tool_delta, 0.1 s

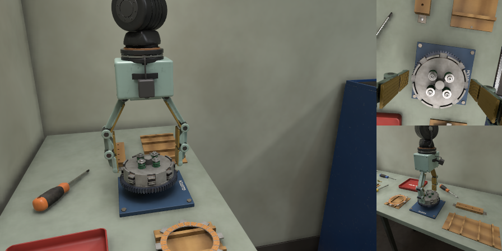R -97 309 647, 0 100 0, 97 0 23, 138. Base. Camera 395, 0 32 95, 100 0 0

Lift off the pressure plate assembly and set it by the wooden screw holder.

R500500500500500500482 B500500500
